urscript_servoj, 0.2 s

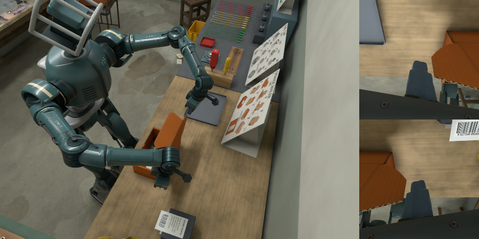R joints 100 24 -105 56 -72 98 -171, 561 -209 183, -22 -3 -98, 36 -93 -5, 0. L joints 106 31 -110 77 116 -90 39, 502 179 187, -22 -3 -97, -5 -100 4, 0. Torso joints 385. Base. Camera 804 -584 1100, -27 58 -77, 88 47 5
servoj([1.7369, 0.4190, -1.8297, 0.9760, -1.2544, 1.7039, -2.9788]) # right
rq_move(255) # right
servoj([1.8457, 0.5400, -1.9227, 1.3486, 2.0219, -1.5753, 0.6768]) # left
rq_move(255) # left
set_torso([0.385])
set_base([0.000, 0.000, 0.0000])

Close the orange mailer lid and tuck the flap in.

servoj([1.7479, 0.4587, -1.8278, 1.0531, -1.2645, 1.6720, -2.9350]) # right
rq_move(254) # right
servoj([1.8472, 0.5407, -1.9235, 1.3515, 2.0194, -1.5735, 0.6781]) # left
rq_move(254) # left
set_base([0.000, 0.000, -0.0004])
